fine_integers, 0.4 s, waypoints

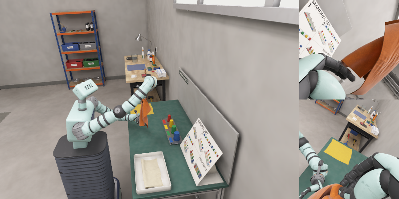R 539 -67 472, -24 4 -97, 17 99 0, 0, tips 13 35 102, 17 46 105, 4 47 104. L 494 -29 221, -40 -87 27, -91 42 0, 40, tips 13 -17 104, 18 -61 105, 3 -79 105. Base. Camera 453 -1402 1131, 8 89 -45, 99 -11 -4
53863,-6657,47165,-2415,-28821,-340,0,1332,3485,10243,1743,4588,10473,361,4719,10418,49432,-2869,22137,7305,-11429,9698,4016,1256,-1713,10445,1770,-6063,10541,337,-7914,10513,0,0,0

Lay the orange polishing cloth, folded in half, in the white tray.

53860,-6666,47171,-2414,-28821,-336,0,1420,4499,9831,1686,3688,10094,378,4372,10259,48887,-4280,22870,7306,-11430,9700,3147,1244,-1764,10442,1764,-5945,10541,340,-6666,10522,-1,17,1
